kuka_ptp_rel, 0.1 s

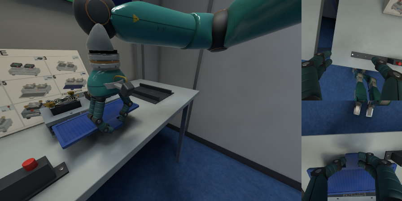R joints 74 52 -62 114 -105 92 154, 419 -133 74, 4 0 -100, -18 98 0, 26, tips 0 -21 145, 12 21 146, -12 21 146. L joints 64 101 -45 137 -93 79 -15, 372 335 196, 28 7 -96, 30 -96 1, 98, tips 0 58 146, 12 -57 147, -12 -57 146. Torso joints 467. Base. Head -40 25. Camera 178 -60 250, 69 -59 -42, -65 -76 0

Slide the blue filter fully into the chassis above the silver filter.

R: PTP_REL {A1 -0.07, A2 -0.10, A3 -0.08, A4 -0.06, A5 -0.13, A6 -0.07, A7 0.01}
R: GRIP(10.8)
L: PTP_REL {A1 0.02, A2 -0.04, A3 0.00, A4 0.01, A5 -0.01, A6 0.05, A7 0.04}
L: GRIP(99.1)
